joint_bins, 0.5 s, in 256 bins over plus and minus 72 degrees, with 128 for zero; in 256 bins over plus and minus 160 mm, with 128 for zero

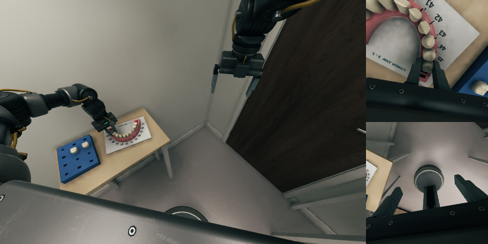R joints 144 -1 -143 97 -32 49 -173, 520 -84 422, 0 0 -100, 0 -100 0, 110. L joints 76 59 -100 79 -66 -3 167, 496 515 59, 1 0 -100, -84 54 -1, 23. Torso joints 869. Base. Camera 126 14 700, 63 11 -77, 18 -98 0

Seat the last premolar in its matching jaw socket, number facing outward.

128 128 128 128 128 128 128 255 128 128 128 127 128 128 127 77 128 128 128 128
